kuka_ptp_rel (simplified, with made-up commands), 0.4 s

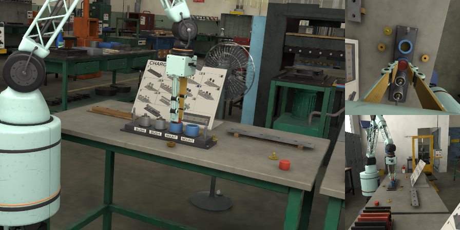R joints 47 25 126 0 29 -138, 423 -425 102, 0 1 -100, -100 -1 0, 35. Torso joints 83. Base. Camera -1044 -1097 481, 88 42 -23, 44 -89 8

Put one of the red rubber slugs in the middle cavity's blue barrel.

PTP_REL {A1 0.00, A2 0.66, A3 0.16, A4 0.00, A5 -0.82, A6 0.00}
GRIP(26.3)
